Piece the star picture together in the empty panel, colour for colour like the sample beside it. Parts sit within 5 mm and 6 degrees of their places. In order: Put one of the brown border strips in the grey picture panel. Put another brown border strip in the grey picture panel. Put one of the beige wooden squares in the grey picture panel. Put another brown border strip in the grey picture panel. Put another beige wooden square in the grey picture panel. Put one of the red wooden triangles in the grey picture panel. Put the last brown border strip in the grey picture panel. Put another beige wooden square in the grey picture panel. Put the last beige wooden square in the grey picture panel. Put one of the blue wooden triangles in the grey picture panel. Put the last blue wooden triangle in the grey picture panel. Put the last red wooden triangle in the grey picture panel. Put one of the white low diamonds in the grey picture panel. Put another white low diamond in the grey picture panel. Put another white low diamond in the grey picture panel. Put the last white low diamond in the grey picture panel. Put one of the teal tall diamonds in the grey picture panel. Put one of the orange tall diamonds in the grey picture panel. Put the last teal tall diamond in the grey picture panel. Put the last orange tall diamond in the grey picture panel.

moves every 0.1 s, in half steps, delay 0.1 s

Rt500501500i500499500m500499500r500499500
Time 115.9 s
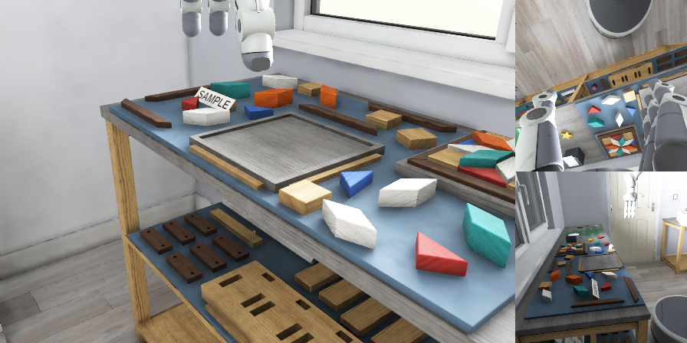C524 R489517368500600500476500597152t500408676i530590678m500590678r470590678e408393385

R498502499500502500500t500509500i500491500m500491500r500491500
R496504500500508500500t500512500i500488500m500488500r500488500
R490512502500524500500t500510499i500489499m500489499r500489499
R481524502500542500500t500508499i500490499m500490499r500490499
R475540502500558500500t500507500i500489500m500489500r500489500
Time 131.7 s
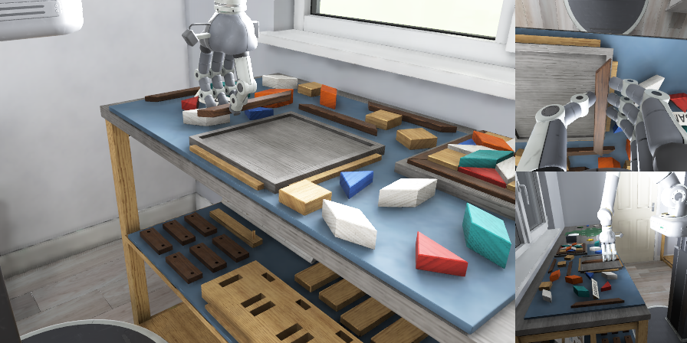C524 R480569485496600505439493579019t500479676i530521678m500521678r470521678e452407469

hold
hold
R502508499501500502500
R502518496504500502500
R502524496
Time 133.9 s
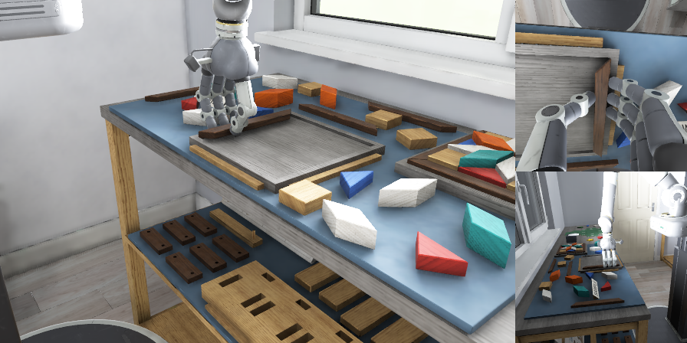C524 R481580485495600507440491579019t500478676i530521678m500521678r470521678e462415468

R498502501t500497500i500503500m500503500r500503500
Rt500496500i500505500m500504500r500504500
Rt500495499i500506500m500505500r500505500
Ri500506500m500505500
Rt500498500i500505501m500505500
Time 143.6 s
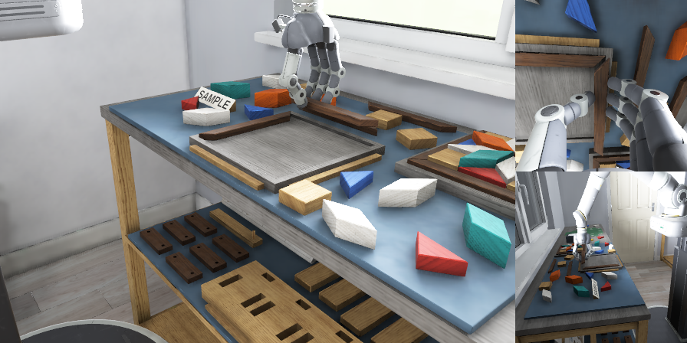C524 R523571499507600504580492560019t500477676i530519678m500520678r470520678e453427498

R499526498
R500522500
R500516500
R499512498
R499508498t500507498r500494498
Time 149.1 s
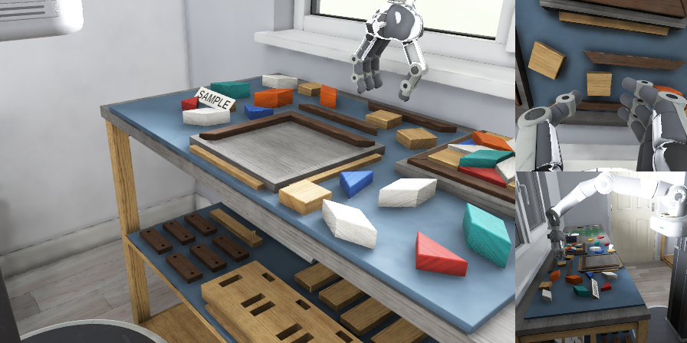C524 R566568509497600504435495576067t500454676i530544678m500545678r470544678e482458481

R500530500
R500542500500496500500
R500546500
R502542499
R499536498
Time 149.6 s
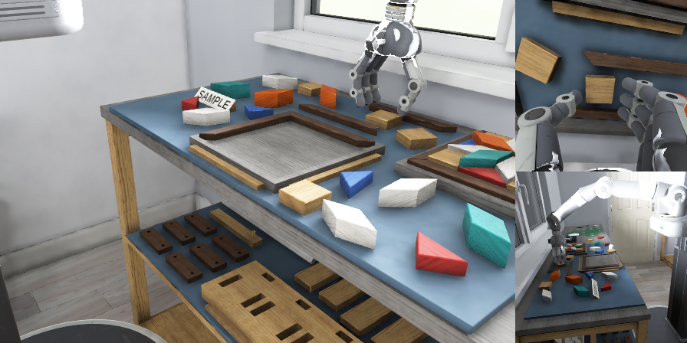C524 R566577509497600504433495574067t500454676i530544678m500545678r470544678e483464481

R500526500
R501516502500500500500
hold
R499502498
hold
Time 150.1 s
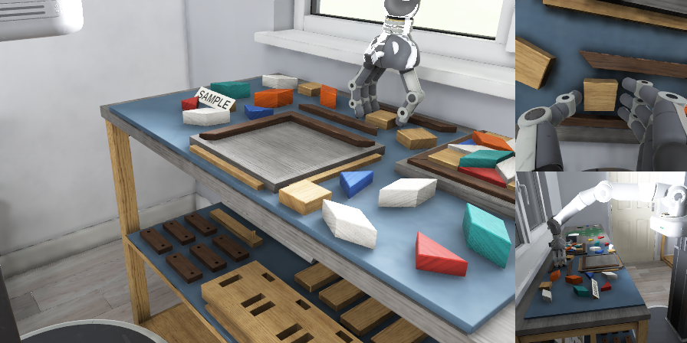C524 R566583509497600504433495574067t500454676i530544678m500545678r470544678e484469480

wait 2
Rt500505500i500495500m500495500r500495500
hold
Rt500505500i500495500m500495500r500495500
Rt500505500i500495500m500495500r500495500
Rt500505500i500495500m500495500r500495500
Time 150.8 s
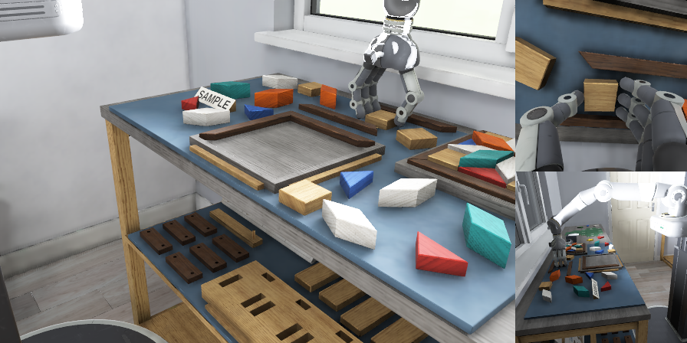C524 R566582509497600504433495574059t500458676i530540678m500540678r470540678e484469480

Rt500501500i500495500m500495500r500495500
Rt500502500i500499500m500499500r500499500
Rt500507498i500498499m500498499r500498499
Rt500512498i500496499m500496499r500496499
Rt500513497i500494499m500495499r500494499
R500494500m500494499
R500484500t500512498i500493499r500493499
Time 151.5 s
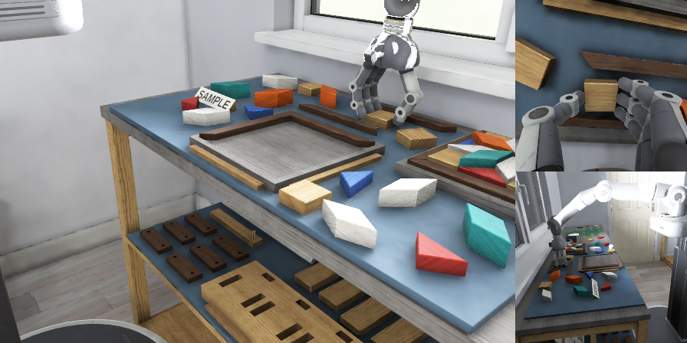C524 R566583509497600504433495574053t500460676i530537678m500537678r470537678e484469480

R496464498
R489440496
R469428492501502502500
R442436486503504503500
R418452480503504503500e457392499
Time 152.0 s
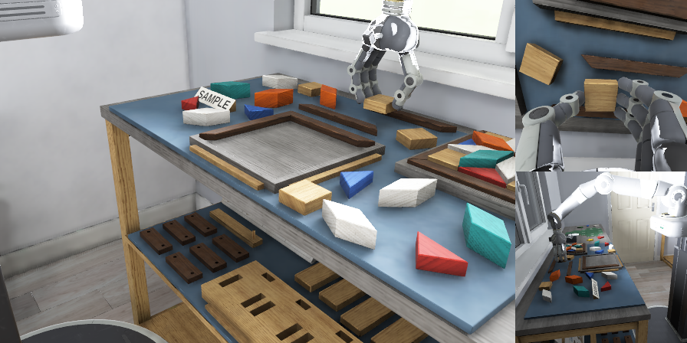C524 R563571508497600504434495575053t500461676i530537678m500537678r470537678e482456480

R401470476504504505500e453398497
R393484472504504505500
R388496469502504506500
R386504470502504506500
R392512474504504505500
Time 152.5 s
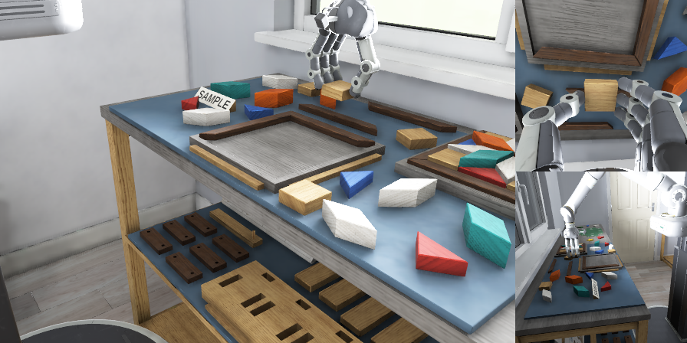C524 R537564501494600508437490577053t500461676i530537678m500537678r470537678e469429477

R404518476504504505500
R425518479502504506500
R449516486
R471510493
R486506496
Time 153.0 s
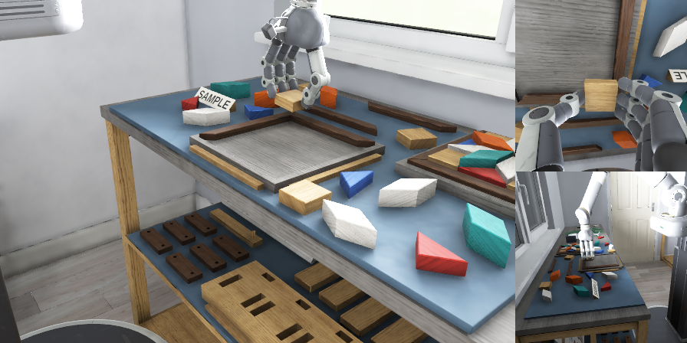C524 R513568495492599511440486579053t500461676i530537678m500537678r470537678e464418472

R499504498
R500504500
hold
R500502500
hold
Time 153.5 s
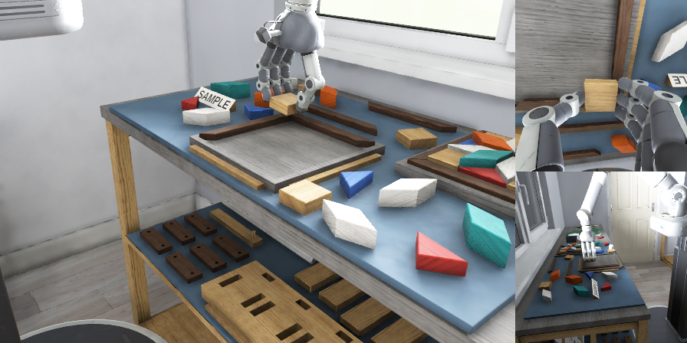C524 R512569495491599511440486579053t500461676i530537678m500537678r470537678e464419472

hold
hold
R500506500e503506503
R502516499503500500500e508510501
R502522499
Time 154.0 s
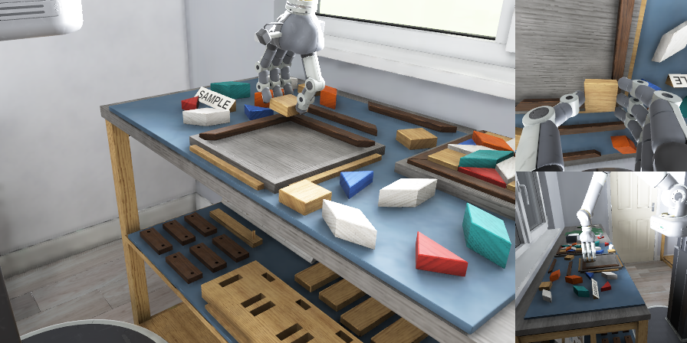C524 R512570495491599511440486579053t500461676i530537678m500537678r470537678e464420472

R500522497
R500522500
R498522501
R500518503
R500514503
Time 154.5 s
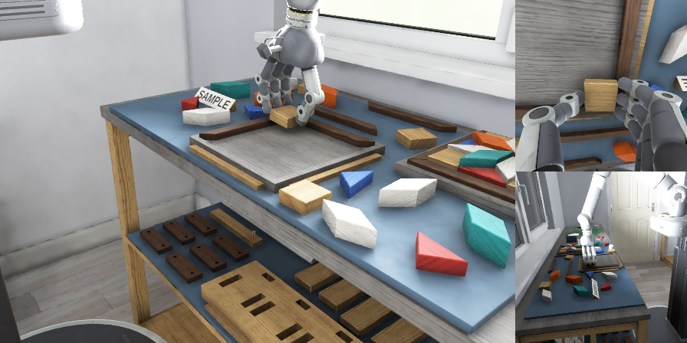C524 R512577495491599512440485578053t500461676i530537678m500537678r470537678e468424473

R501510504
R500508506
hold
R501502502
hold
hold
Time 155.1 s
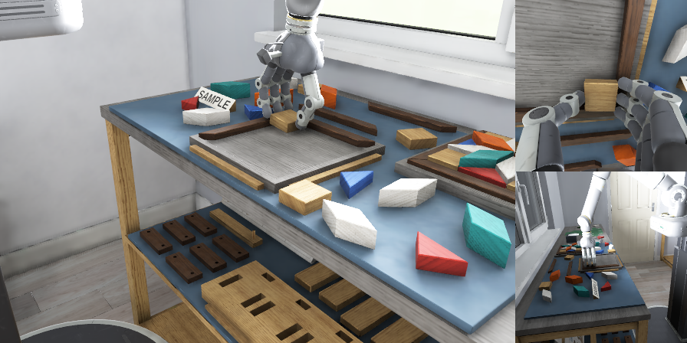C524 R512579496491599512440485578053t500461676i530537678m500537678r470537678e469426473

hold
R498500501t500506499i500497500m500497500r500497500
Rt500501500i500499500m500499500r500499500
R498500501t500498500i500501500m500501500r500501500
Rt500497500i500503500m500503500r500503500
Rt500497500i500504500m500504500r500504500
Rt500496500i500505500m500505500r500505500
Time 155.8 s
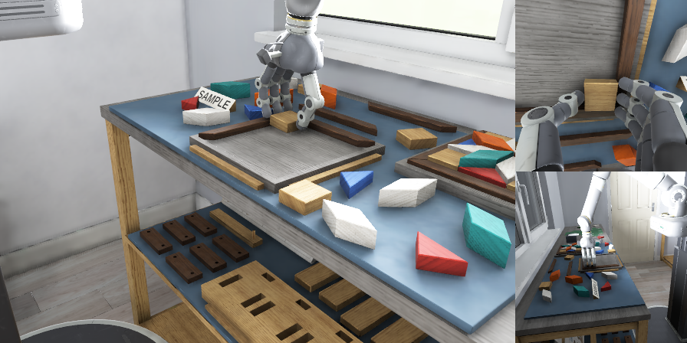C524 R512579496491599512440485578058t500458676i530539678m500539678r470539678e469426473

hold
hold
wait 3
R498500501
hold
hold
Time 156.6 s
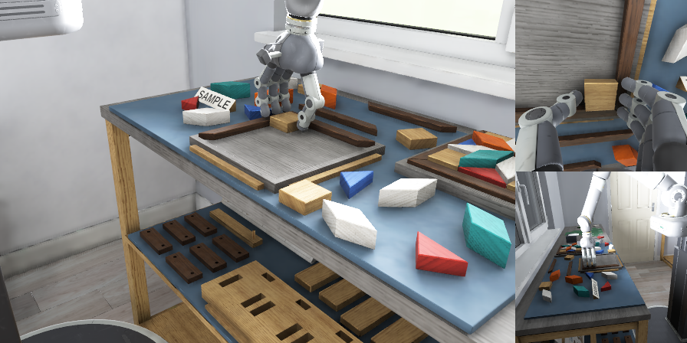C524 R512579496491599512440485578065t500455676i530543678m500543678r470543678e469426473

hold
R500496500
R500490500
R500480500
R500474500
R500478500
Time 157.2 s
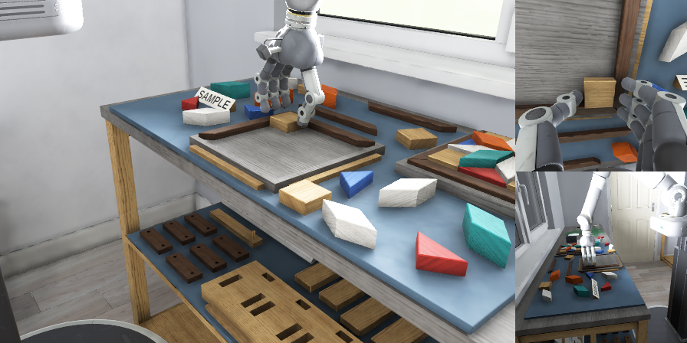C524 R512576496491599512440485578065t500455676i530543678m500543678r470543678e468424473

R500488500
R500494500
hold
hold
hold
R500492500t500508500i500491500m500492500r500491500
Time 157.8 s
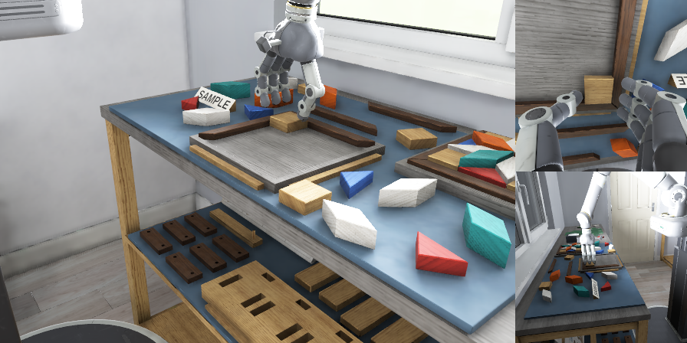C524 R512573496491599512440485578065t500455676i530543678m500543678r470543678e466422473

R500482500500502500500t500512500i500488500m500488500r500488500
R503474500500514500500t500512500i500488500m500488500r500487500
R508474501500532500500t500505500i500494500m500495500r500494500
R515482503497554500500t500505500i500496500m500495500r500496500
R519490505497570500500t500503499i500498499m500498499r500498499e479496534
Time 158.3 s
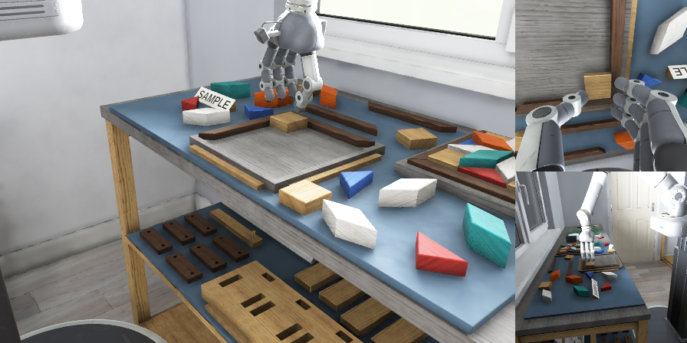C524 R513569496493599513450485585043t500465676i530531678m500531678r470530678e463419473

R521492506497578500500t500507498i500496499m500496499r500496499e477500538
R521492506497580500500t500502500i500499500m500499500r500499500e477502541
R522494505499582498500t500504500i500497500m500498500r500497500e476504543
R522494505497582500500t500499501i500501500m500500501r500501500e476508549
R521496506498582501500i500501500e474514553
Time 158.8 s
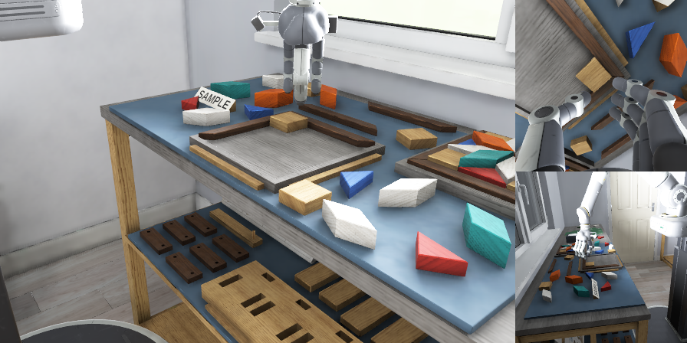C524 R519566498503599512520487597035t500470675i530528678m500528678r470527678e457419483

R521496506498582501500m500501500
R522496505497582500500
R524496506498582501500
R524498506498582501500
R524498506498582501500
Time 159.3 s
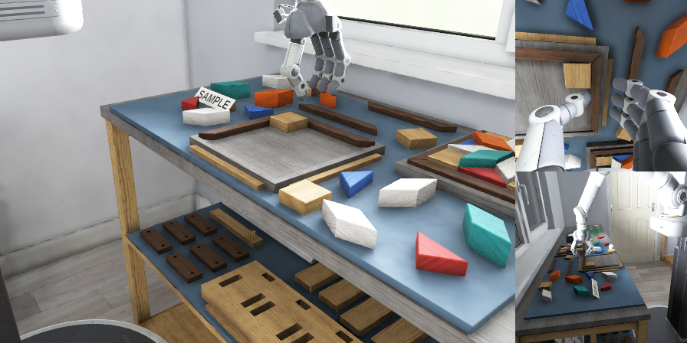C524 R525565499508599506583490554036t500470676i530528678m500529678r470528678e451425498

R524498506498582501500e481548555
R522500505500582503500e484554553
R522502505501582502500
R524502506500582500500
R525500505501582502500
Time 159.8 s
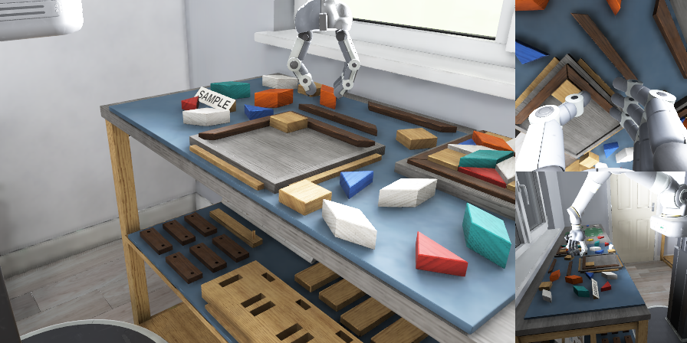C524 R531565500508600498598492479036t500469676i530528678m500529678r470528678e447438512

R524502506501582502500
R524504503501582502500
R524504503501582502500e509554516
R524504503503584500500e512556514
R522506505503584500500
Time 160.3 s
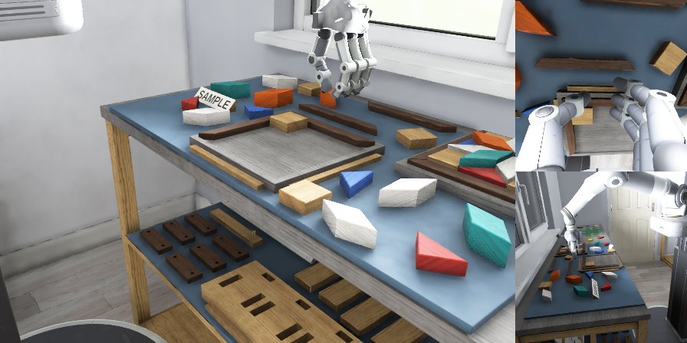C524 R538565502503600494554494416036t500469676i530528678m500529678r470528678e448453518

R524506503503582500500
R525506502502582499500
R524506503502582499500
R522506505504580499500
R522508505503578497500e516544497
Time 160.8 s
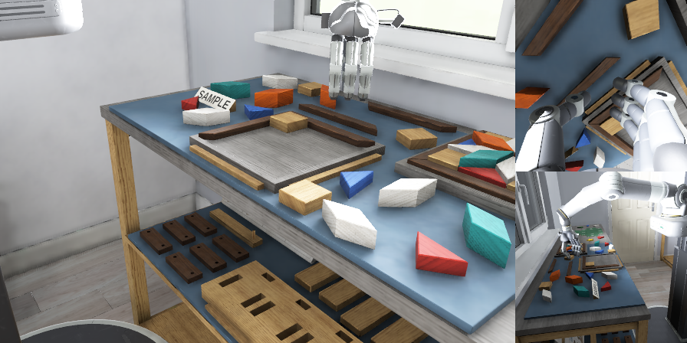C524 R544567503499600495478495403036t500469676i530528678m500529678r470528678e453466519

R521508503502576499500e513544497
R517508504502562499500e512530495
R513506503502544499500e507522496
R508504501502526499500
R503502500502512499500
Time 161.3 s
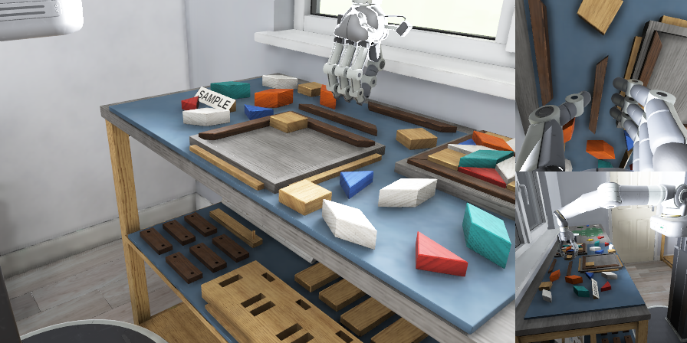C524 R549569504498600498423497436036t500469676i530528678m500529678r470528678e456476517

R502498499500504500500
R502498499500502500500
R502500499
hold
hold
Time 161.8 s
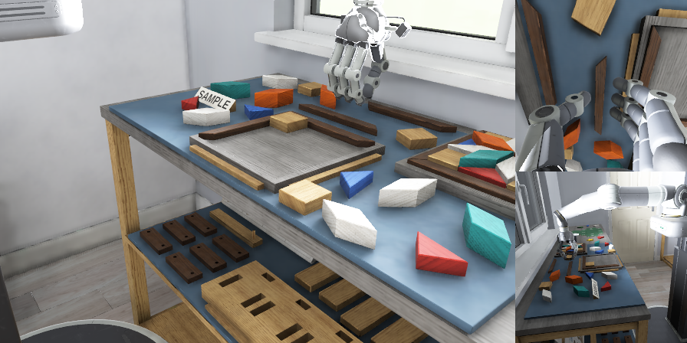C524 R550569504498600499421497439036t500469676i530528678m500529678r470528678e456476517

hold
R500506500
R500516500
R500530500
R499540498
R499546498
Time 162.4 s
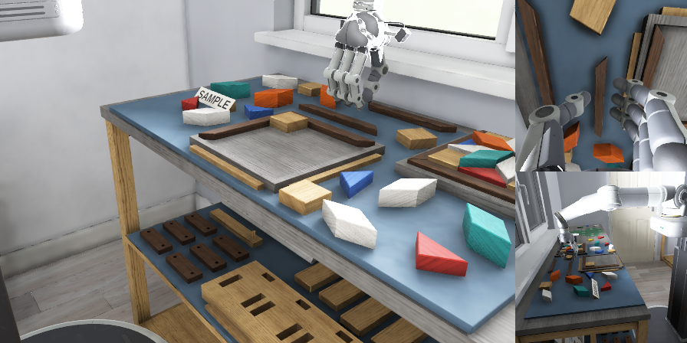C524 R550573504498600499421497439036t500469676i530528678m500529678r470528678e457478517

R500546500
R500538500
R500526500
R500514500
R497508500
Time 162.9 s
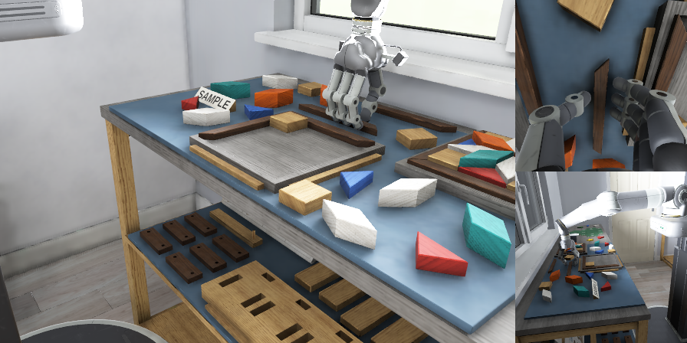C524 R550583504498600499421497439036t500469676i530528678m500529678r470528678e458484516

hold
R500500500
hold
hold
Rt500504500i500496500m500496500r500496500
Rt500505500m500495500
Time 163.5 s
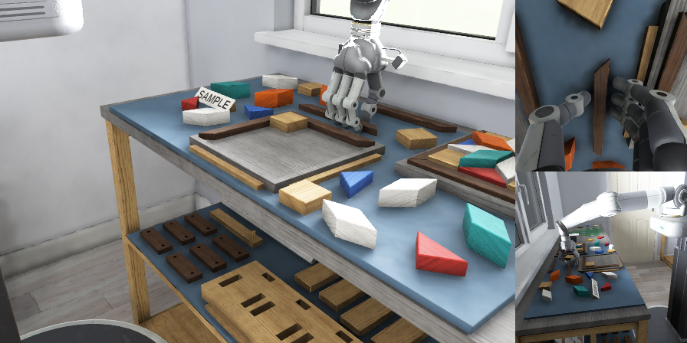C524 R550584504498600499421497439036t500469676i530528678m500529678r470528678e458484516

Rt500505500i500495500r500496500
Rt500505500i500495500m500495500r500496500
Rt500505500i500495500m500495500r500496500
Rt500505500i500495500m500495500r500496500
Rt500502500i500495500m500495500r500496500
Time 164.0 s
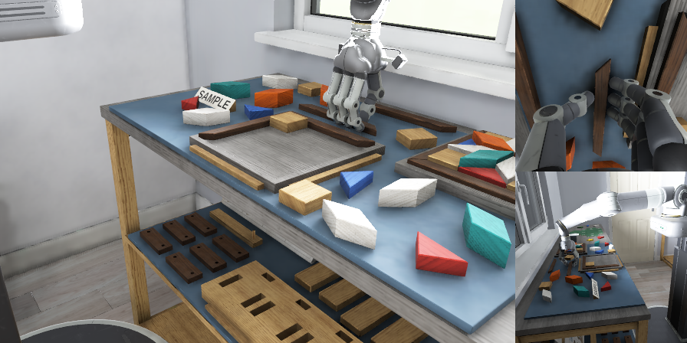C524 R550584504498600499421497439022t500476676i530522678m500522678r470522678e458484516

Rt500499500i500501500m500501500r500495500
Rt500503499i500499500m500499500r500500499
Rt500507498i500498499m500498499r500500499
Rt500510497i500496499m500496499r500498499
hold
Ri500495498m500495498r500496499
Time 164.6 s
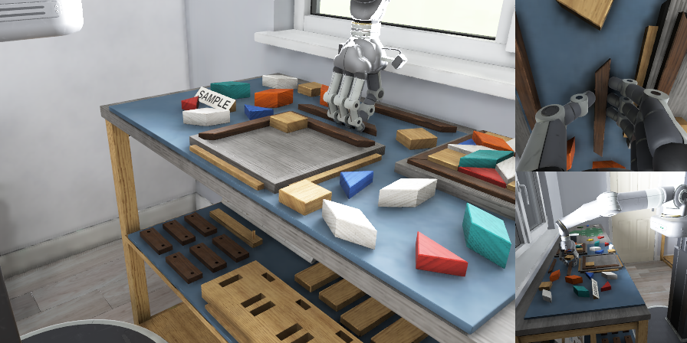C524 R550584504498600499421497439019t500478676i530520678m500520678r470521678e458484516

R500490500
R499476498500498500500
R498452494500494500500i500496499e492476506
R497432487500486500500
R490430466498468501500
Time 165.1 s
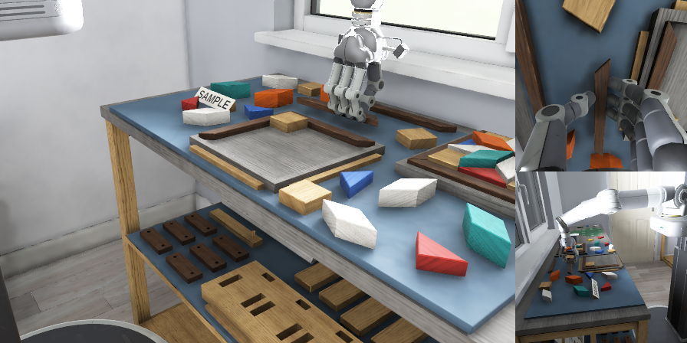C524 R549577503498600499423498436019t500478676i530520678m500520678r470521678e457481517

R483444446498450501500
R481462430498436501500
R478476421497426503500
R477488420497424503500
R477494420497424503500e505450481
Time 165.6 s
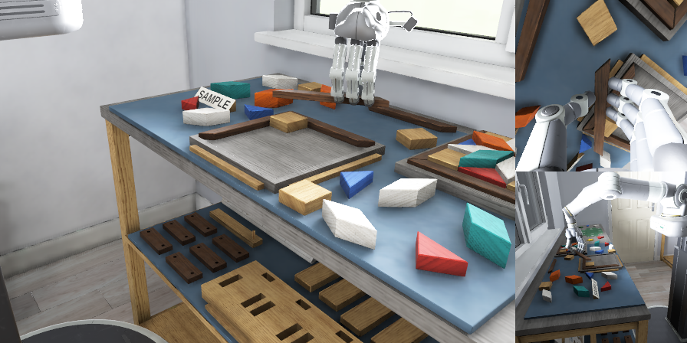C524 R544565484499600496475496403019t500478676i530520678m500520678r470521678e457461515

R477498420497424500500e508454478
R477504420497424500500
R477508423496428501500
R478512430497434500500
R483512446497446500500
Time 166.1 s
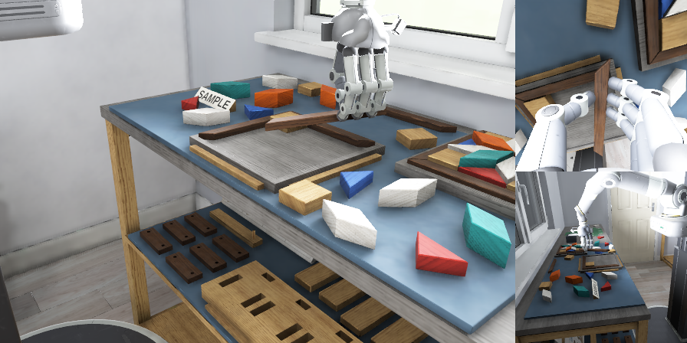C524 R538566464502600495538494408019t500478676i530520678m500520678r470521678e459451508

R488510461497462500500
R494508477498478501500
R498504488500490500500
R499504496
R497504500
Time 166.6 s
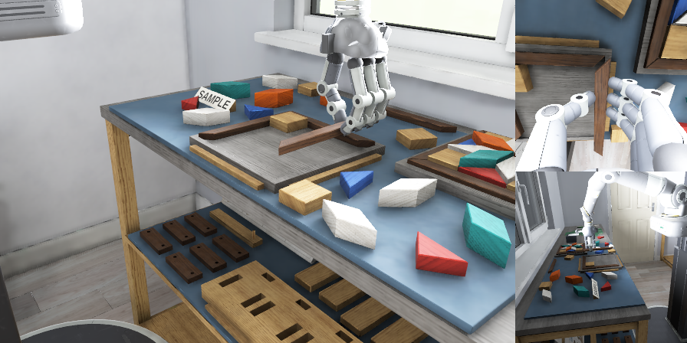C524 R536569457504600495560493421019t500478676i530520678m500520678r470521678e463445502

R498504501498500501500
hold
hold
hold
R500508500
R501518502501502502500
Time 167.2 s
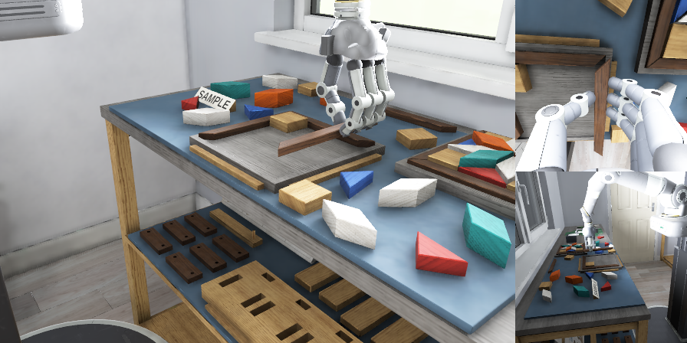C524 R536569457504600494560493421019t500478676i530520678m500520678r470521678e463445502

R500524500e510522502
R500526500
R498526501
R500522500
R500516500
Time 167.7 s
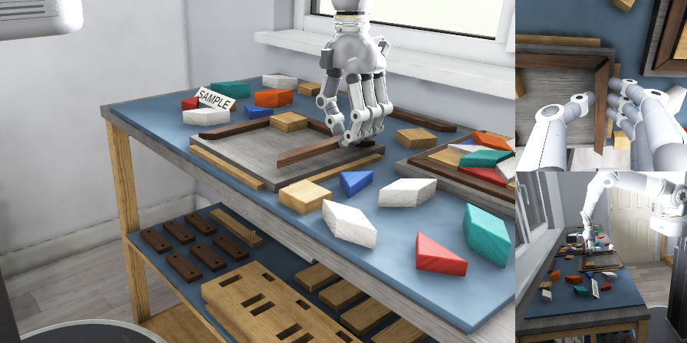C524 R536576457503600495560494420019t500478676i530520678m500520678r470521678e465450503

R498512501
R497508503
R498506501
R498506501
R500506500
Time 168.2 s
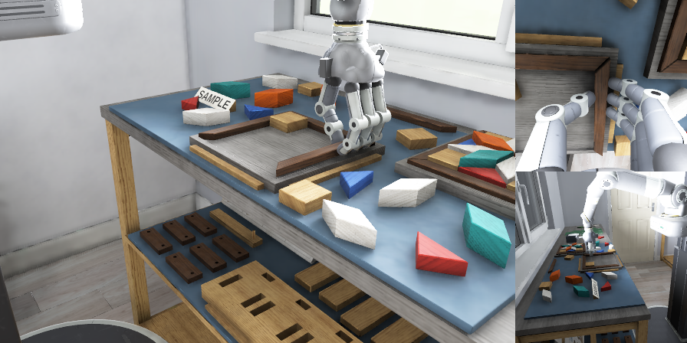C524 R536579457503600495560494420019t500478676i530520678m500520678r470521678e465452503

R500506500
R502504499
hold
R499502498
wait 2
Rt500504499i500498500m500498500r500498500
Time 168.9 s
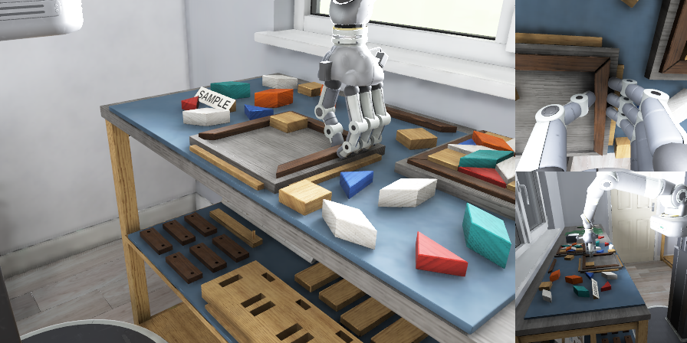C524 R536580457503600495560494420019t500478676i530520678m500520678r470521678e466453503

Rt500499500i500499500m500499500r500499500
Rt500499500i500502500m500502500r500502500
R502502499t500498500i500503500m500503500r500503500
Rt500497500i500505500m500505500r500505500
Rt500495499i500506500m500506500r500506500
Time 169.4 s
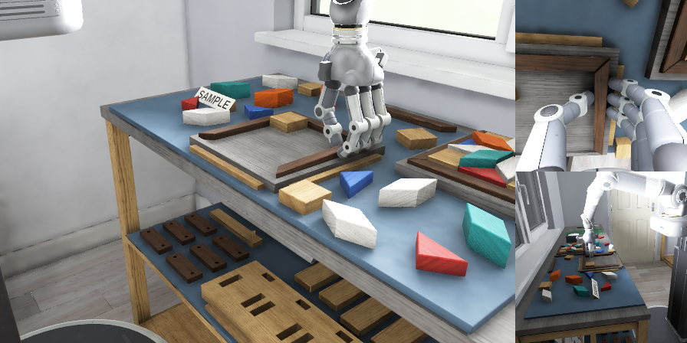C524 R536580457503600495560494420024t500475676i530522678m500522678r470523678e466453503

Ri500506500m500506500r500506500
Ri500505500m500505500r500505500
Rt500499500r500502500
Rm500500501r500499500
Ri500499500r500498500
Rm500498500
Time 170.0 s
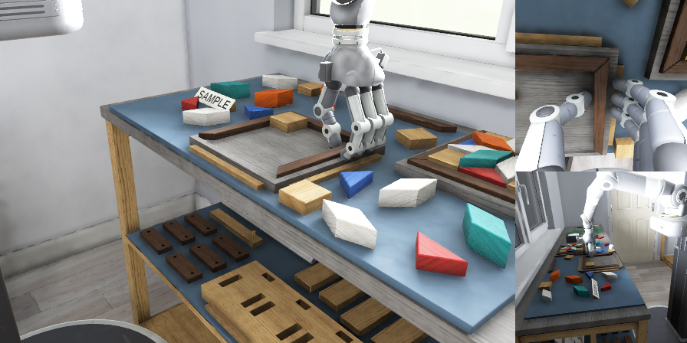C524 R536580457503600495560494420034t500471676i530528678m500528678r470528678e466453503

hold
hold
R500488497t500491500i500509500m500509500r500509500
R502472499500498500500t500483500i500517500m500517500r500517500
R511450507500490500500t500484500m500516500
R527438517500478500500
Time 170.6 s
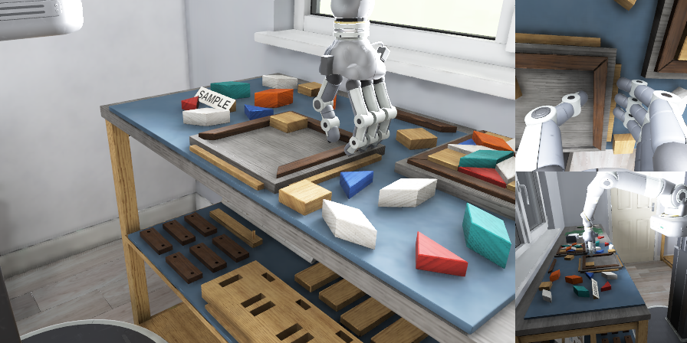C524 R537574457504600495562494422059t500458676i530541678m500541678r470541678e465449502

R554444530500456500500i500504500r500504500
R579460541501436502500e521496472
R594476549501424502500
R598488551500420500500
R595498551500422500500
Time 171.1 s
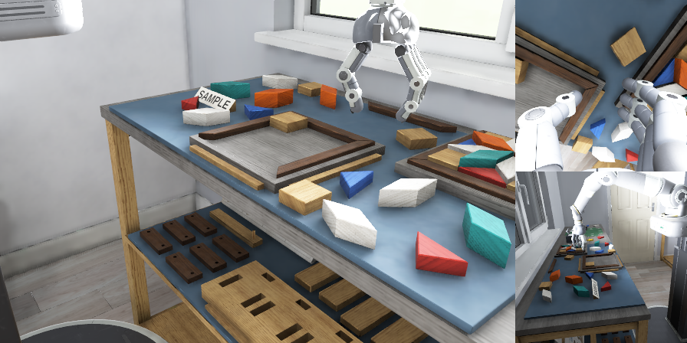C524 R555565467505600498593495463067t500454676i530544678m500544678r470544678e468447496

R588508546502426499500
R573514540502440499500
R554516530502456499500
R531512518502474499500
R514506507502488499500
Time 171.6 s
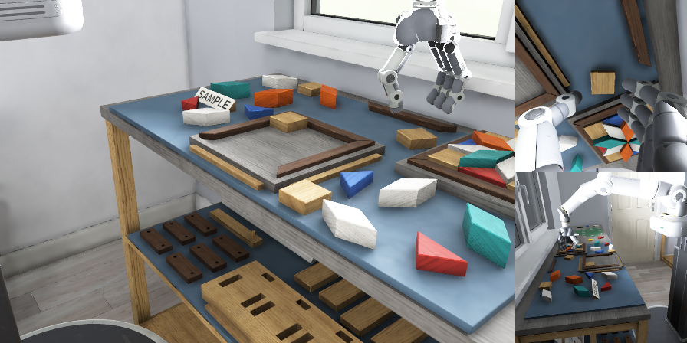C524 R575567478504600500598496519067t500454676i530544678m500544678r470544678e480459485

R504502502502496499500
R501502502
hold
hold
hold
R500506500
